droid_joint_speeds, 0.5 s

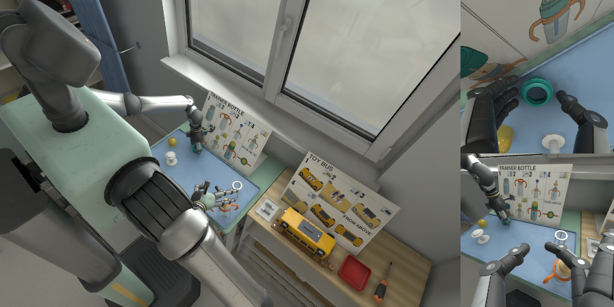R joints 9 54 -94 130 60 -27 106, 360 -107 228, 81 36 -47, 41 -91 0, 24, tips 0 -21 145, 23 102 129, 0 20 146, -23 102 129. L joints 41 18 -48 46 -65 -45 146, 570 209 32, 1 0 -100, -55 -83 -1, 63, tips 0 41 145, 23 -38 147, 0 -39 147, -23 -39 146. Torso joints 850. Base. Camera -16 -467 1139, 49 37 -79, 67 -74 7

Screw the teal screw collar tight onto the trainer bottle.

[0.00, 0.00, 0.00, 0.00, 0.00, 0.00, 0.00, 0.81, 0.000, 0.000, 0.000, 0.000, 0.000, 0.000, 0.000, 0.000, 0.000, 0.000, 0.000, 0.000, -0.29, -0.16, 0.74, 0.08, 0.20, -0.57, 0.62, 0.50, 0.000, 0.000, 0.000, 0.000, -0.001, -0.002, 0.000, 0.000, 0.000, 0.000, 0.000, 0.000, 0.000, 0.000, 0.000, 0.000]
